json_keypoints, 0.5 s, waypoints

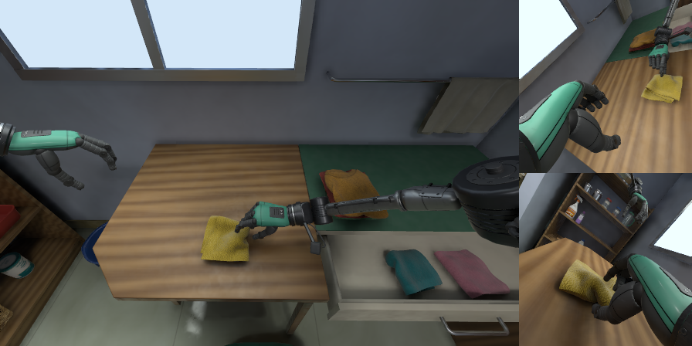R 419 36 823, 0 60 -80, 1 80 60, 30, tips 15 16 124, 15 78 125, 6 44 74, -10 40 66, -21 39 59. L 445 375 1042, 1 -26 -97, -65 73 -20, 60, tips 15 -9 125, 21 -84 125, 4 -84 125, -13 -84 121, -28 -87 109. Base. Head 0 41. Camera 109 0 1375, 71 0 -70, 0 -100 0
{"right": {"points": [419.5, -36.6, 918.3, 419.1, 15.8, 807.6, 419.6, 55.5, 837.5], "thumb": [15.2, 15.9, 124.3], "index": [15.3, 77.6, 125.4], "middle": [6.1, 43.7, 74.0], "ring": [-9.8, 40.2, 65.6], "little": [-21.1, 39.0, 59.0]}, "left": {"points": [444.1, 406.2, 1157.5, 419.0, 404.7, 1033.6, 470.7, 346.2, 1049.4], "thumb": [15.1, -9.4, 124.6], "index": [20.9, -83.8, 125.0], "middle": [3.9, -84.3, 125.2], "ring": [-12.8, -84.3, 121.3], "little": [-27.9, -86.8, 109.4]}, "base": [0.0, 0.0, 0.000], "head": [-0.001, 0.720]}

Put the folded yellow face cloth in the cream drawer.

{"right": {"points": [419.5, -28.9, 911.7, 418.8, 22.7, 800.3, 419.1, 64.1, 831.6], "thumb": [15.2, 14.4, 124.3], "index": [15.3, 79.2, 125.3], "middle": [6.1, 43.7, 74.2], "ring": [-10.7, 40.3, 65.8], "little": [-20.6, 39.0, 59.5]}, "left": {"points": [444.3, 406.2, 1157.6, 419.0, 404.9, 1033.6, 470.9, 346.1, 1049.5], "thumb": [15.0, -10.0, 124.6], "index": [20.9, -83.6, 125.0], "middle": [3.9, -83.9, 125.2], "ring": [-12.7, -84.1, 121.3], "little": [-27.6, -86.3, 109.4]}, "base": [0.0, 0.1, 0.000], "head": [-0.002, 0.720]}
